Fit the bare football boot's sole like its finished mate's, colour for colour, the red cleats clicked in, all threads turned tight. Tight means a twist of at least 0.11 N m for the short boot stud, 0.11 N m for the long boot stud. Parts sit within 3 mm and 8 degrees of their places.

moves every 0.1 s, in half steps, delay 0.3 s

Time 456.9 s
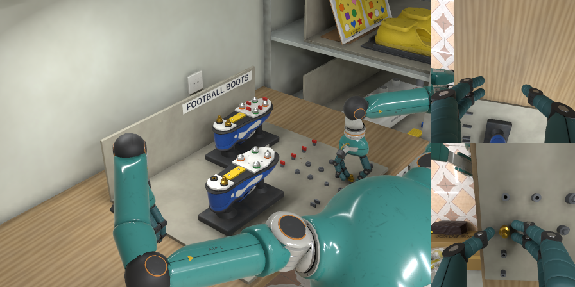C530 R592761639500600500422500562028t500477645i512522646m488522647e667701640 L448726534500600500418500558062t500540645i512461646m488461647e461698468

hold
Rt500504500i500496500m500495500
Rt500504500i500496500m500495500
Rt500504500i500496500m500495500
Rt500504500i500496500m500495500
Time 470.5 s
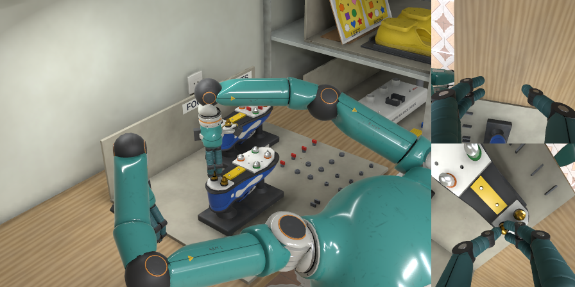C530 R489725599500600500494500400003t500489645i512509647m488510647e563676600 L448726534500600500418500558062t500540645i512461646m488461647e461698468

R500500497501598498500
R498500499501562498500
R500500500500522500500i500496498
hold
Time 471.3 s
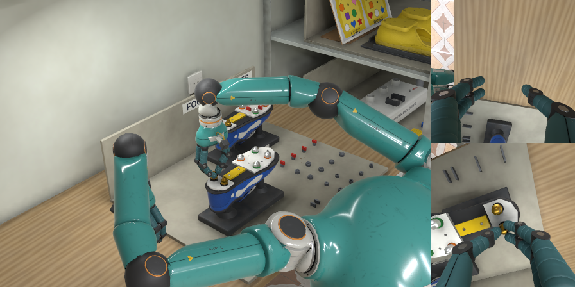C530 R489725599500600500415500448003t500489645i512509647m488510647e564674598 L448726534500600500418500558062t500540645i512461646m488461647e461698468

R499500502500418500500t500498500i500502500m500503500
R497500500500402500500t500496500i500504500m500504500
R497500500500398500500i500504500m500504500
R499500502500396500500
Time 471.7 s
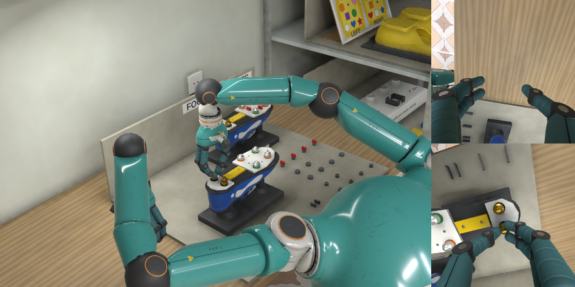C530 R489725599500600500429500430005t500488646i512509647m488510647e564675599 L448726534500600500418500558062t500540645i512461646m488461647e461698468

R499500502500398500500i500503500m500502500
R499500502500398500500
R498500499498398499500
R498500499498398499500
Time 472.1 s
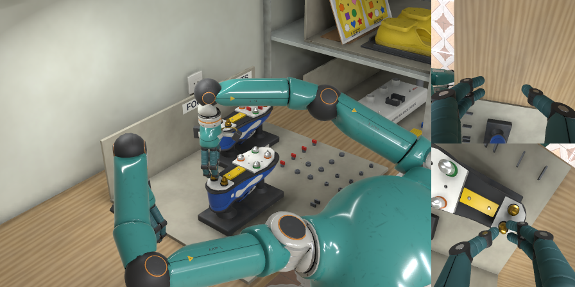C530 R489725599500600500497500400012t500484646i512513647m488514647e563677600 L448726534500600500418500558062t500540645i512461646m488461647e461698468

R498502499500398500500
R498502499499396502500
R498500499500396500500
R498500499500396500500
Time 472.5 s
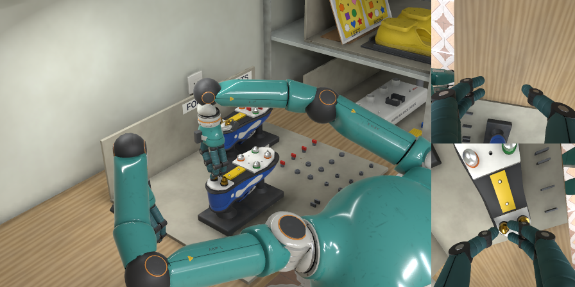C530 R489725599500600500567500426014t500484646i512515647m488515647e562680601 L448726534500600500418500558062t500540645i512461646m488461647e461698468

R500500497500396500500e498500499
R500500497500398500500
R501498498500398500500
R502500497498398499500
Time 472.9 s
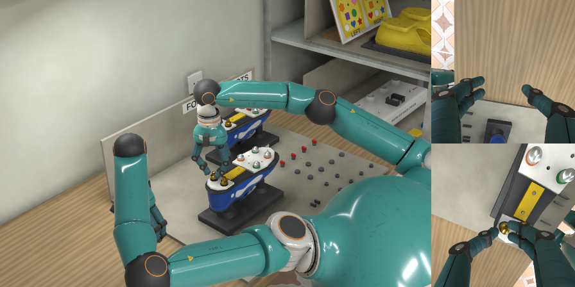C530 R488725599500600500600500495014t500484646i512515647m488515647e562681601 L448726534500600500418500558062t500540645i512461646m488461647e461698468

R501500498498396499500
R501502498500396500500
R501500498500398500500
R502500501500398500500
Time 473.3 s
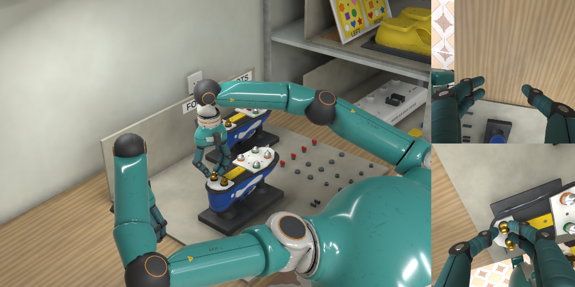C530 R489725598500600500576500565014t500484646i512515647m488515647e562682602 L448726534500600500418500558062t500540645i512461646m488461647e461698468

R503500500498396499500
R502500501498398499500
R500500500497398500500
R502500501499398502500
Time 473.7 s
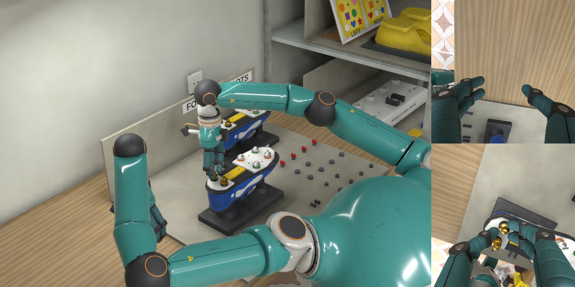C530 R489725598500600500508499600014t500484646i512515647m488515647e562683603 L448726534500600500418500558062t500540645i512461646m488461647e461698468

R503500502500396500500
R502500501500398500500
R500500500500404500500
R500500503500430500500
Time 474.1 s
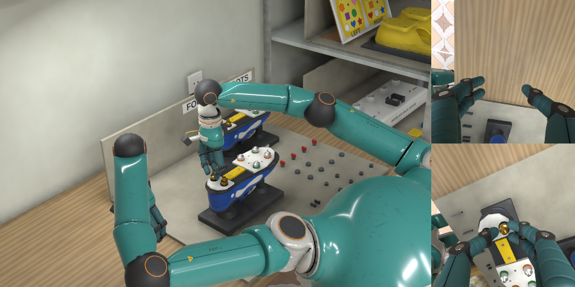C530 R489725598500600500436500577014t500484646i512515647m488515647e562684605 L448726534500600500418500558062t500540645i512461646m488461647e461698468

R500500503500462500500
R500500500500484500500
hold
hold
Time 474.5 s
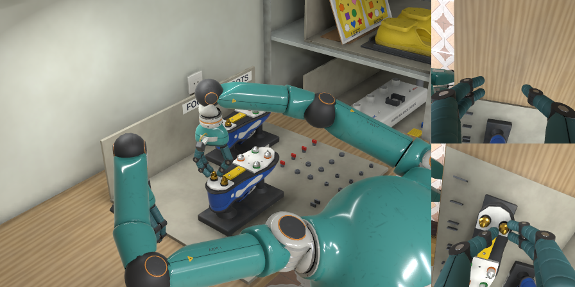C530 R489725599500600500405500531014t500484646i512515647m488515647e562685605 L448726534500600500418500558062t500540645i512461646m488461647e461698468

hold
Rt500506500i500494500m500494500
hold
R501500498t500506500i500494500m500494500
R501500498500502500500t500501499i500494499m500494499
